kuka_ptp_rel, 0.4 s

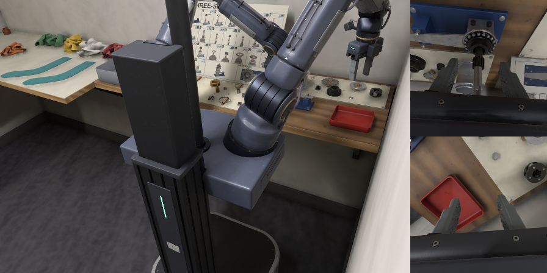R joints 10 25 -7 89 -18 62 -66, 473 -370 977, 0 0 -100, 84 -54 0, 53. L joints -31 54 28 102 -80 59 -73, 424 -122 930, 50 0 -86, 0 100 0, 59. Torso joints 517. Base. Camera -661 -476 1501, 67 46 -58, 51 -86 -9

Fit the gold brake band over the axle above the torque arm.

R: PTP_REL {A1 0.02, A2 0.05, A3 -0.01, A4 0.01, A5 0.00, A6 -0.07, A7 0.00}
L: PTP_REL {A1 1.29, A2 -8.34, A3 5.68, A4 -3.59, A5 9.28, A6 6.88, A7 -11.07}
